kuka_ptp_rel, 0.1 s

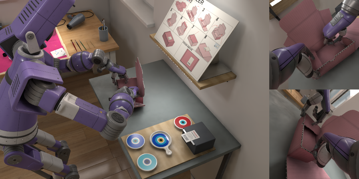R joints 79 36 -86 96 25 -34 26, 540 -32 815, 33 -1 -94, 58 80 19, 0, tips 16 42 105, 19 57 108, 6 46 60, -10 43 56. L joints 42 25 -27 109 24 -72 13, 515 108 855, 8 -4 -100, -93 37 -9, 32, tips 14 -12 124, 16 -75 125, 6 -43 71, -10 -40 62. Torso joints 450. Base. Camera 45 -1029 1891, 33 67 -66, 90 -44 0

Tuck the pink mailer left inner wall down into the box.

R: PTP_REL {A1 -0.02, A2 0.01, A3 0.02, A4 0.05, A5 -0.05, A6 -0.04, A7 0.03}
L: PTP_REL {A1 1.92, A2 -0.08, A3 0.23, A4 -2.71, A5 4.25, A6 -1.88, A7 -2.05}
L: GRIP(13.7)
L: SET_thumb({thumb_x -0.2, thumb_y 3.4, thumb_z 0.6})
L: SET_index({index_x -0.4, index_y -3.1, index_z 0.7})
